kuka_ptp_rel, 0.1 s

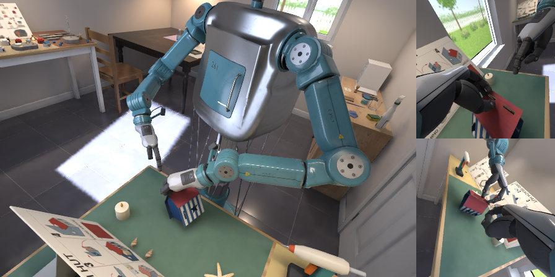R joints 31 24 -57 92 63 -51 -32, 378 2 123, -2 16 -99, 25 96 15, 0, tips 33 78 94, 29 110 121, 5 40 64. L joints 14 53 -48 113 37 -37 43, 377 171 135, -6 -37 -93, -96 26 -4, 20, tips 15 -30 125, 23 -64 125, 6 -64 125. Torso joints 500. Base. Camera 619 556 687, -54 -60 -59, -80 58 14

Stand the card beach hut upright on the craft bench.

R: PTP_REL {A1 0.04, A2 -0.12, A3 -0.05, A4 -0.04, A5 -0.15, A6 -0.04, A7 0.13}
L: PTP_REL {A1 -0.02, A2 0.13, A3 -0.01, A4 -0.07, A5 0.17, A6 0.21, A7 -0.09}
L: GRIP(19.9)
SET_base({forward 0.0, left 0.1, turn_left -0.69})
